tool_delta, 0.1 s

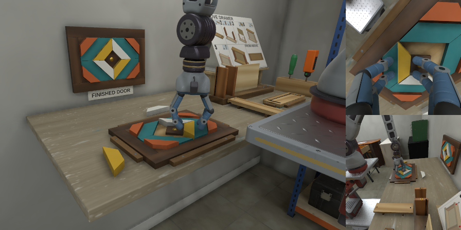R 59 246 614, 0 100 -1, -100 0 2, 41, tips 18 -29 147, 18 28 147, -18 28 147, -18 -28 147. Camera 287, 1 34 94, 100 -4 0

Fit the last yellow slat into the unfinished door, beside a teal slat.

R505504486500500499518t500491500i500510500m500510500r500490500
